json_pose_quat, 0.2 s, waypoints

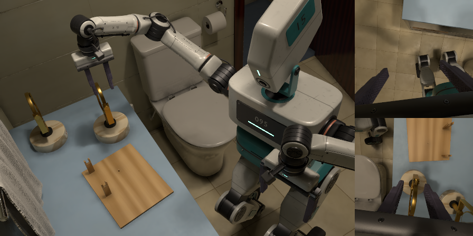R 382 -525 1069, 0 -1 -100, 94 -33 0, 50. L 312 204 1004, 0 0 -100, 0 -100 0, 128. Base. Camera 838 450 1928, -43 -55 -72, -71 70 -11
{"right": {"position": [0.382, -0.525, 1.069], "rotation": [0.002, 0.816, 0.578, -0.002], "gripper": 0.050}, "left": {"position": [0.312, 0.204, 1.004], "rotation": [0.000, -1.000, 0.000, 0.000], "gripper": 0.128}, "base": [0.000, 0.000, 0.000]}

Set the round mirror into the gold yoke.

{"right": {"position": [0.392, -0.482, 1.070], "rotation": [0.000, 0.816, 0.577, 0.000]}}
